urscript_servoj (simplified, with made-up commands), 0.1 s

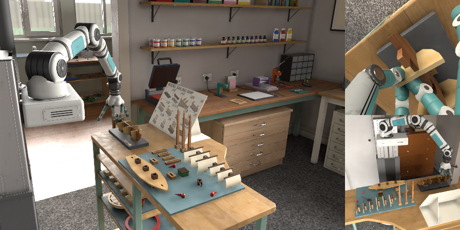R joints -53 68 67 1 46 137, 452 524 91, -1 -1 -100, 10 -99 0, 3, tips 0 -8 146, 89 -29 145, 6 8 146, -7 8 146, -95 -31 143. Torso joints 859. Base. Camera -27 -1207 703, 42 85 -31, 90 -44 2
servoj([-0.9241, 1.1817, 1.1750, 0.0112, 0.7949, 2.3834])
rq_move(249)
set_thumb([0.000, -0.008, 0.146])
set_index([0.089, -0.029, 0.145])
set_middle([0.006, 0.008, 0.146])
set_ring([-0.007, 0.008, 0.146])
set_little([-0.095, -0.031, 0.143])
set_torso([0.859])
set_base([0.000, 0.000, 0.0000])

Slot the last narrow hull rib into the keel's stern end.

servoj([-0.9245, 1.1872, 1.1730, 0.0112, 0.7897, 2.3838])
rq_move(255)
set_thumb([0.000, 0.007, 0.137])
set_middle([-0.002, -0.004, 0.137])
set_ring([0.000, -0.002, 0.139])
set_little([-0.100, -0.032, 0.140])
